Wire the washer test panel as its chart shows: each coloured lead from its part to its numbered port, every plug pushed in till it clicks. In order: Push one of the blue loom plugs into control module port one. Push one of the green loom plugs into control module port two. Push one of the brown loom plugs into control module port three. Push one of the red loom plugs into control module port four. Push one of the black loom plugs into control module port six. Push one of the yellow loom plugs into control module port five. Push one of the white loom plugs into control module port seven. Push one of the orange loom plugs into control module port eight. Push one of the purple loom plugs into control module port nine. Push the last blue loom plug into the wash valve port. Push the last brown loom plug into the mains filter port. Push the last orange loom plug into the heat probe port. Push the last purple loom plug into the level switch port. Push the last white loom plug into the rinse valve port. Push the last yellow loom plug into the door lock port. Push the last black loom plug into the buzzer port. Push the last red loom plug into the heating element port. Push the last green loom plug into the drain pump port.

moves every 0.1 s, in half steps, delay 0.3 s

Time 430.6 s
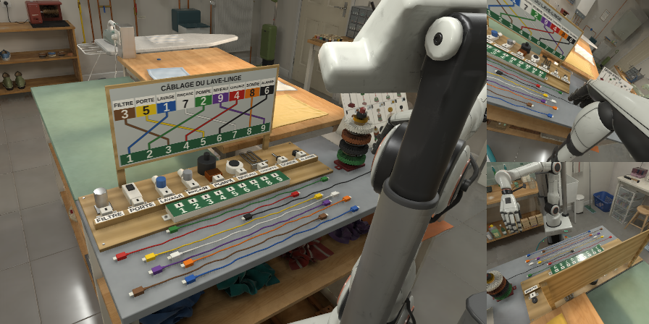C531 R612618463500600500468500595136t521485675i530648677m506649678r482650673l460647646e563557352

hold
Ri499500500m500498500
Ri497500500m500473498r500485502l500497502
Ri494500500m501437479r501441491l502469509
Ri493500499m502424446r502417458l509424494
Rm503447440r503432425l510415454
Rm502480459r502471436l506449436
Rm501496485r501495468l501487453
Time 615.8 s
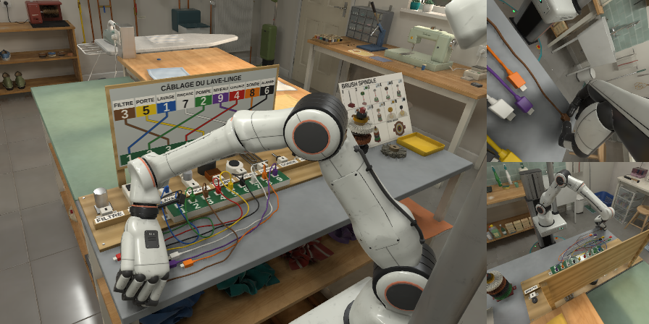C531 R447680394457590488553514417001t524550655i525583657m509561605r486557594l470556585e538565397

Ri501494498m500500495r500500496l501501496
Ri500495499m500500495r500500496l501501496
R503494500500496500500t500503499i500497499r500500496
R506482500500486500500m500500496r500501496l500501497
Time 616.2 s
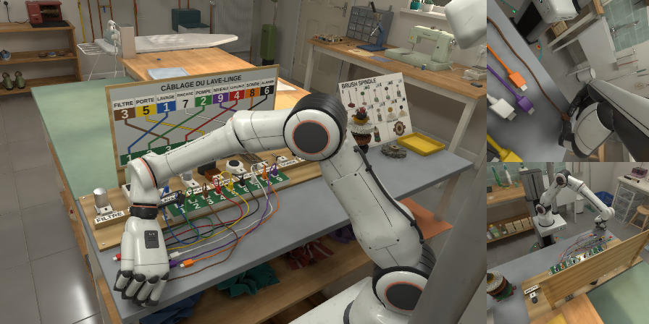C531 R447680395457590488553514417000t525550654i526583656m509561601r486557590l470556581e538565397

R510474498499472499500m500500496r499501496l500501497
R515480496499454496500m500501496r499501496l500501497
R517492494499442496500t500504498i501496498m500501497r499501497l500501497
R518494493499438496500t500505498i501495498m500502497r500502497l500501498
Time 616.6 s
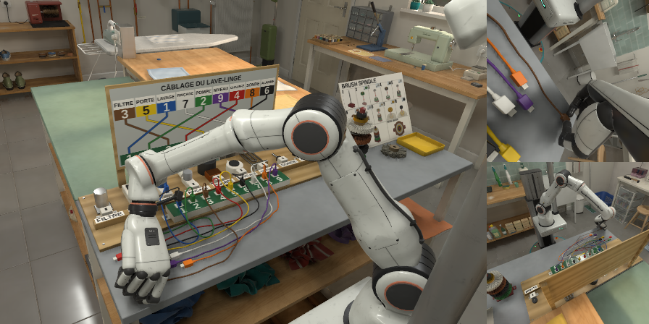C531 R448678395458590484560514421000t525550654i526582656m509561595r487557585l470558576e538565397

R518494493500438494500t500506498r500502498
R518496493500438494500m500502498
R518496493500438494500i501494497r499502499l500500499
R518496493501438493500t501506497i501493497
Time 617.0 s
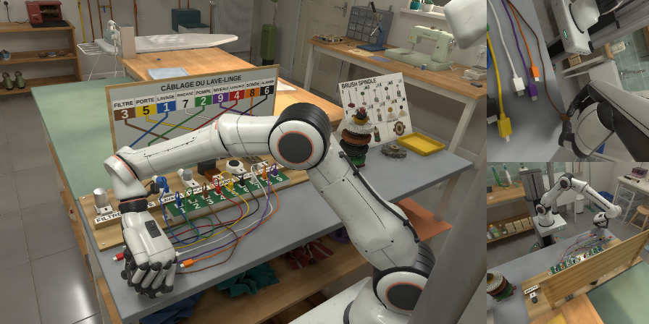C531 R452676393471590467588512453001t525550654i526582656m509563590r486559581l469559573e532570397

R517496491503438494500
R518496490503438494500
R518494493503438494500
R520498494503438494500
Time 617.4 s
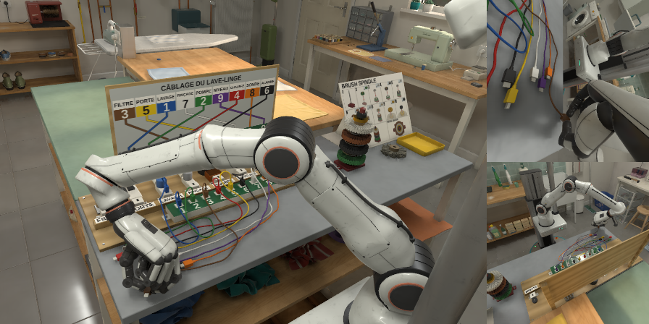C531 R457675391492590458600509499002t525550654i526582656m509564589r485561580l469559572e525576394

R520498497503438494500
R520498500504438496500
R520498503506438497500
R518500507506438497500
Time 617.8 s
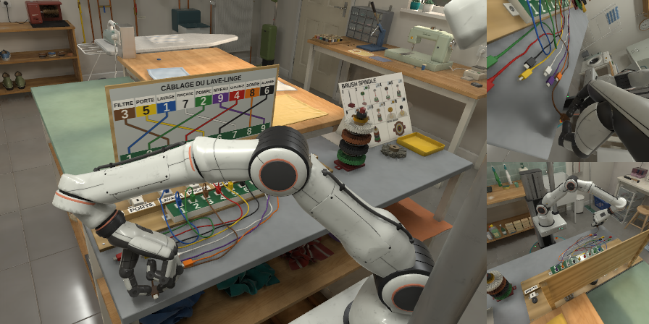C531 R462674390514591460589506544002t525550654i526582656m509564589r485561580l469559572e523578387

R519502510506436497500
R517502511506438497500
R519502512507438498500
R519502512507436498500
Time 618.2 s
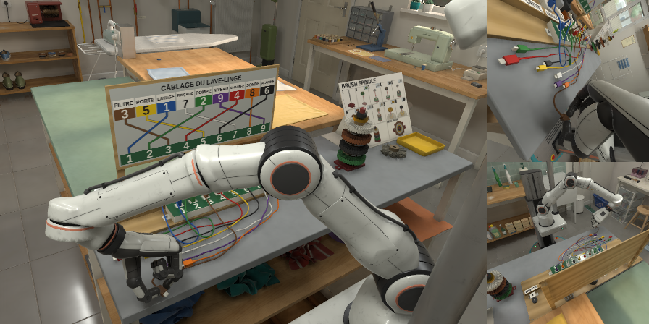C531 R467675392533591473559502581002t525550654i526582656m509564589r485561580l469559572e525574380

R517502514506436500500
R517502514504438501500
R520502514506438503500
R520502514507438504500
